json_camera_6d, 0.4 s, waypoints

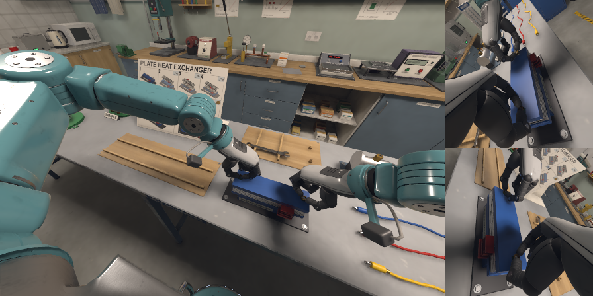R 209 129 384, 0 72 69, -50 -60 63, 2, tips 18 34 106, 18 58 108, 7 44 66. L 53 86 430, 0 72 69, -100 -3 3, 2, tips 17 -34 106, 19 -57 108, 6 -44 67. Base. Head 22 44. Camera 438, 0 -72 -69
{"right": {"position": [0.209, 0.129, 0.384], "rotation": [-0.865, 0.350, -0.359, -0.502, -0.597, 0.626], "gripper": 0.002, "thumb": [0.018, 0.034, 0.106], "index": [0.018, 0.058, 0.108], "middle": [0.007, 0.044, 0.066]}, "left": {"position": [0.053, 0.086, 0.430], "rotation": [-0.040, 0.691, -0.721, -0.999, -0.030, 0.027], "gripper": 0.002, "thumb": [0.017, -0.034, 0.106], "index": [0.019, -0.057, 0.108], "middle": [0.006, -0.044, 0.067]}, "base": [0.000, 0.000, 0.000], "head": [0.385, 0.768]}

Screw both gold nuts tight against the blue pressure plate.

{"right": {"position": [0.211, 0.131, 0.383], "rotation": [-0.973, -0.157, 0.168, 0.229, -0.673, 0.703], "gripper": 0.000, "thumb": [0.018, 0.039, 0.103], "index": [0.019, 0.050, 0.104], "middle": [0.007, 0.044, 0.063]}, "left": {"position": [0.054, 0.087, 0.429], "rotation": [-0.679, 0.506, -0.531, -0.734, -0.474, 0.486], "gripper": 0.000, "thumb": [0.018, -0.041, 0.103], "index": [0.020, -0.050, 0.104], "middle": [0.006, -0.043, 0.064]}, "base": [0.000, 0.000, 0.000], "head": [0.393, 0.767]}
